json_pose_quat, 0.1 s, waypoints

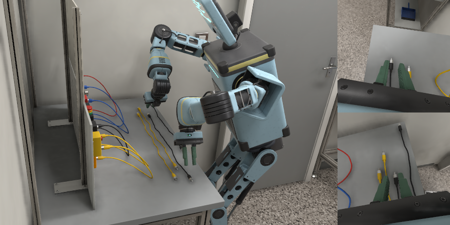R 422 -168 75, 16 -62 -77, -97 -25 0, 23. L 309 358 71, -4 63 -78, 100 7 1, 23. Base. Camera 601 1469 848, -15 -88 -44, -99 13 7
{"right": {"position": [0.422, -0.168, 0.075], "rotation": [0.207, 0.742, -0.578, 0.269], "gripper": 0.023}, "left": {"position": [0.309, 0.358, 0.071], "rotation": [0.243, -0.641, -0.691, -0.231], "gripper": 0.023}, "base": [0.000, 0.000, 0.000]}

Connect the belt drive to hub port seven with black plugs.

{"right": {"position": [0.418, -0.170, 0.061], "rotation": [0.216, 0.728, -0.593, 0.267]}, "left": {"position": [0.304, 0.365, 0.059], "rotation": [0.248, -0.626, -0.704, -0.225]}, "base": [0.000, -0.001, 0.000]}
